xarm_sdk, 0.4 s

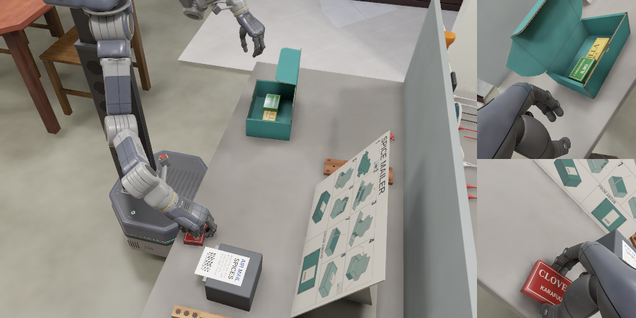R 411 -552 16, 0 0 -100, 99 12 0, 48, tips 15 14 124, 23 78 126, 6 78 125, -10 40 61, -21 39 55. L 383 186 137, 0 0 -100, -91 42 0, 31, tips 15 -24 124, 23 -70 125, 6 -70 125, -10 -41 66, -22 -39 60. Base. Camera 698 -1132 942, -19 67 -72, 97 26 -1
right.set_servo_cartesian([411.2, -552.4, 16.1, 180.0, 0.0, 97.0])
right.set_gripper_position(428)
right.move_thumb(14.9, 14.4, 124.5)
right.move_index(23.5, 77.6, 125.6)
right.move_middle(5.9, 77.8, 125.3)
right.move_ring(-9.5, 39.9, 61.1)
right.move_little(-20.6, 39.2, 55.0)
left.set_servo_cartesian([383.3, 186.2, 136.9, 180.0, 0.1, -115.0])
left.set_gripper_position(278)
left.move_thumb(14.9, -23.9, 124.3)
left.move_index(23.4, -70.3, 125.2)
left.move_middle(6.2, -70.1, 125.3)
left.move_ring(-9.5, -40.5, 65.9)
left.move_little(-21.6, -39.2, 59.8)
base.move(0.0, 0.0, 0.0)

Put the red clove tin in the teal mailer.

right.set_servo_cartesian([412.4, -546.2, 75.5, 179.9, 0.1, 97.0])
right.set_gripper_position(300)
right.move_thumb(15.9, 32.5, 121.4)
right.move_index(22.7, 68.2, 124.5)
right.move_middle(5.5, 68.4, 123.3)
right.move_ring(-9.5, 40.4, 57.9)
right.move_little(-21.0, 40.2, 52.3)
left.set_servo_cartesian([383.3, 186.1, 137.0, 180.0, 0.0, -115.0])
left.set_gripper_position(276)
left.move_thumb(15.0, -23.7, 124.3)
left.move_index(24.1, -70.6, 125.3)
left.move_middle(6.2, -70.1, 125.5)
left.move_ring(-9.5, -40.5, 66.0)
left.move_little(-21.4, -39.2, 59.9)
base.move(0.0, -0.1, 0.0)
